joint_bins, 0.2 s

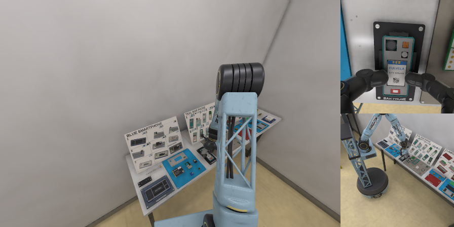R joints 13 31 -12 124 14 26 32, 547 -206 840, 0 1 -100, 38 -93 0, 26, tips 0 -27 158, 30 122 160, 0 23 160, -30 119 162. Torso joints 465. Base. Camera 27 189 1635, 82 -13 -56, -16 -99 0

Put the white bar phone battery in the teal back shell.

128 128 128 128 128 128 128 51 128 127 128 128 128 128 128 129 128 128 128 128 128 128 128 128
